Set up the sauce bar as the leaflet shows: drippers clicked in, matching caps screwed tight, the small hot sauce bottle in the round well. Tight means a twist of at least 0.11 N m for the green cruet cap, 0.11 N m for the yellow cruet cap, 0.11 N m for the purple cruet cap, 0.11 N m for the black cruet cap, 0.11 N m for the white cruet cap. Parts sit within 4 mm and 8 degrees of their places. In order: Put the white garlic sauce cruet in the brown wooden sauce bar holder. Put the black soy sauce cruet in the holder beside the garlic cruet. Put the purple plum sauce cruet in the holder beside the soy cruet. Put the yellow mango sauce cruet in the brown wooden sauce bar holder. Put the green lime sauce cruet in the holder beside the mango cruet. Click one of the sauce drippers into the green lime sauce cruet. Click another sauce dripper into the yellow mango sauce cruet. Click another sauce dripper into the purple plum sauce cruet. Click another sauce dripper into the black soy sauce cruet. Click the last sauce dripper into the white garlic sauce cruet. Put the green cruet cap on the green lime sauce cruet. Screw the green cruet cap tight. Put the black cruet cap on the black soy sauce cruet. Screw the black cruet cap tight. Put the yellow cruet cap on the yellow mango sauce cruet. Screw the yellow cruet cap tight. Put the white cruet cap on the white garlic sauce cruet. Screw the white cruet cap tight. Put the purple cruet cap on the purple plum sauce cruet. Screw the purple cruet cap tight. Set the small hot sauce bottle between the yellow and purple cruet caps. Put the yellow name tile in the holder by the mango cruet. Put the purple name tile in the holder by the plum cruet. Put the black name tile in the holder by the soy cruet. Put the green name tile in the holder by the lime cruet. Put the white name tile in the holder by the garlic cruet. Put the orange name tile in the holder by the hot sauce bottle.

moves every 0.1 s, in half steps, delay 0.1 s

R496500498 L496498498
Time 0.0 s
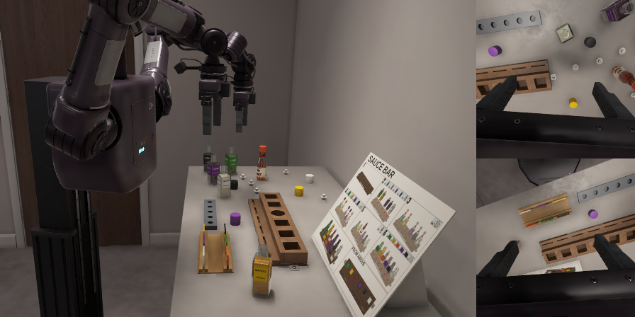C516 R485559518500600500515500599110e446482448 L505576605500600500515500599110e433496627

R498496497 L498494497
R498486497e501488502 L499486498e504488499
R496474498e502474503 L497476500e503474500
R496466498e504464502 L496464498e504464502
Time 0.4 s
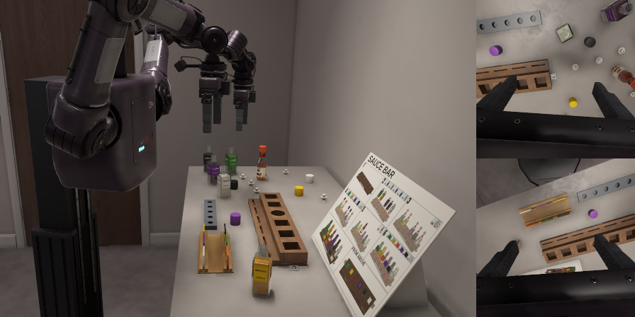C516 R485557518500600500515500599110e446481448 L505574605500600500515500599110e433495627

R496458498e502460503 L496454498e504458499
R499446498e496456505 L498446497e502454496
R499448498e494456505 L498448497e502454496
R496456498e500458503 L497456500e503458498
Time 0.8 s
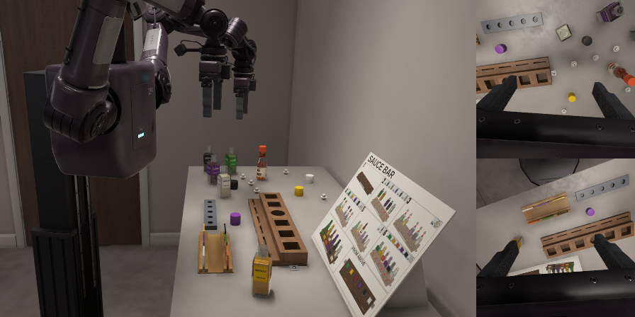C516 R485546518500600500515500599110e446472448 L505563605500600500515500599110e432486626

R496460498e502460503 L497460500e504460499
R499458498e501460502 L499458498e504460499
R499462498e501460502 L498460497e503460500
R498460497e503460500 L496460498e503460500
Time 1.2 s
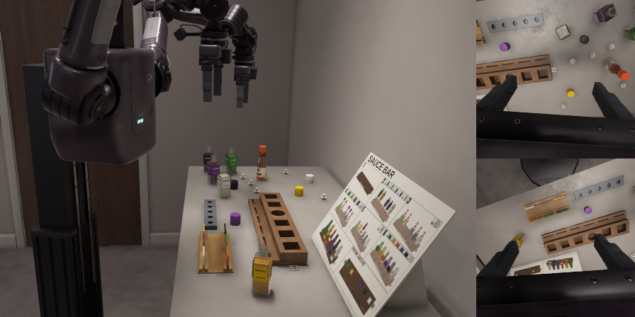C516 R485536518500600500515500599110e445461448 L505553605500600500515500599110e432475626

R496458498e503460500 L496458498e503460500
R496458498e501460502 L496458498e504460499
R496460498e502460503 L496458498e504460499
R498462497e504460502 L498460497e504460499
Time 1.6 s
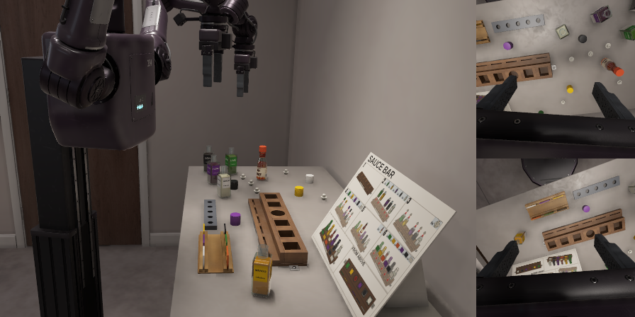C516 R485528518500600500515500599110e445454448 L505545605500600500515500599110e432468626

R498462497e504460502 L498460497e504460499
R496458498e501460502 L496458498e504460499
R496458498e500460503 L496458498e503460500
R496462498e502460503 L496460498e504460499
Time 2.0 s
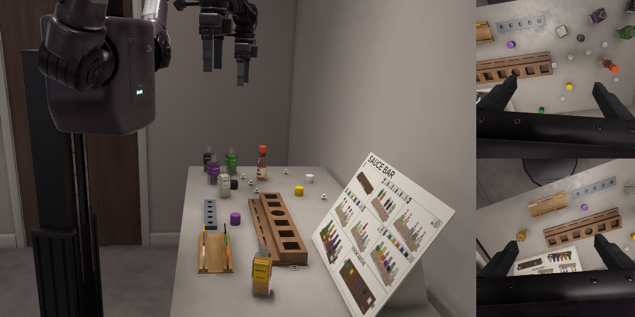C516 R485519518500600500515500599110e445445448 L505536605500600500515500599110e432459626

R496468498e508462501 L496468498e507462502
R498480497e510472500 L499480498e508472504
R498492497
hold
